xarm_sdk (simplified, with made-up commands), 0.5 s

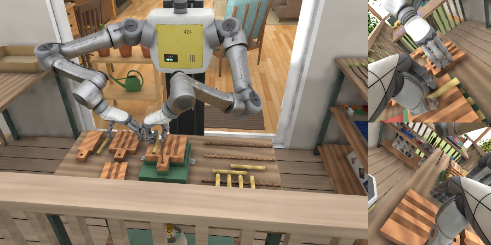R 521 -195 868, 0 4 -100, 2 100 4, 104, tips 8 -16 130, 25 118 132, 6 118 132, -11 119 128. L 598 -45 916, -2 0 -100, 5 100 0, 19, tips 16 -33 134, 26 -68 135, 7 -68 136, -11 -43 71. Base. Camera 1417 153 1574, -81 -9 -57, -9 100 -3
right.set_servo_cartesian([521.2, -194.8, 868.4, 177.7, -0.3, 178.9])
right.set_gripper_position(850)
right.move_thumb(8.1, -16.1, 130.0)
right.move_index(25.0, 118.1, 131.6)
right.move_middle(6.3, 118.4, 132.3)
right.move_ring(-11.5, 119.2, 128.0)
left.set_servo_cartesian([598.2, -45.1, 915.6, -179.9, -1.4, 176.9])
left.set_gripper_position(152)
left.move_thumb(15.7, -33.1, 134.2)
left.move_index(25.9, -67.8, 135.3)
left.move_middle(7.2, -68.0, 135.6)
left.move_ring(-10.6, -43.3, 70.9)
base.move(0.0, 0.0, 0.0)

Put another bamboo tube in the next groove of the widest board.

right.set_servo_cartesian([521.3, -194.7, 868.5, 177.7, -0.3, 178.9])
right.move_thumb(8.2, -16.4, 129.9)
right.move_index(24.9, 118.3, 131.5)
right.move_middle(6.3, 118.6, 132.2)
right.move_ring(-11.5, 119.0, 128.0)
left.set_servo_cartesian([599.7, -43.0, 927.0, -179.9, -1.4, 176.9])
left.set_gripper_position(172)
left.move_thumb(15.7, -31.1, 134.2)
left.move_index(25.8, -69.8, 135.3)
left.move_middle(7.2, -70.0, 135.6)
left.move_ring(-10.6, -43.2, 70.4)
base.move(0.0, 0.1, 0.0)
